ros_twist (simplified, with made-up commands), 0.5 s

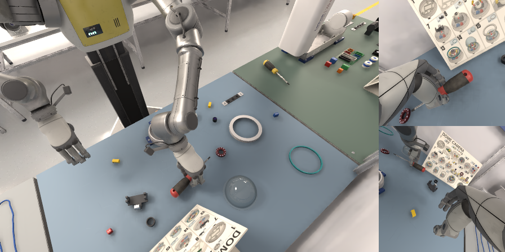R 527 -295 143, 0 1 -100, 100 1 0, 47, tips 13 19 134, 25 82 136, 7 83 135, -12 83 131. L 793 -32 38, 1 -5 -100, -97 -23 0, 20, tips 15 -30 134, 26 -66 135, 7 -67 136, -11 -46 60. Base. Camera 1014 -154 705, -50 31 -81, 57 82 -4

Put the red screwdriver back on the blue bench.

right_twist: {linear: {x: 0.000, y: 0.000, z: 0.000}, angular: {x: 0.00, y: 0.00, z: 0.00}}
right_gripper: {position: 0.047}
right_thumb: {thumb_x: 0.000, thumb_y: 0.000, thumb_z: 0.000}
right_index: {index_x: 0.000, index_y: 0.000, index_z: 0.000}
right_middle: {middle_x: 0.000, middle_y: 0.000, middle_z: 0.000}
right_ring: {ring_x: 0.000, ring_y: 0.000, ring_z: 0.000}
left_twist: {linear: {x: -0.003, y: 0.000, z: -0.031}, angular: {x: 0.05, y: 0.00, z: 0.06}}
left_gripper: {position: 0.006}
left_thumb: {thumb_x: 0.000, thumb_y: 0.000, thumb_z: 0.000}
left_index: {index_x: 0.000, index_y: 0.000, index_z: 0.000}
left_middle: {middle_x: 0.000, middle_y: 0.000, middle_z: 0.000}
left_ring: {ring_x: 0.000, ring_y: 0.000, ring_z: 0.000}
cmd_vel: {linear: {x: 0.000, y: 0.000}, angular: {z: 0.000}}
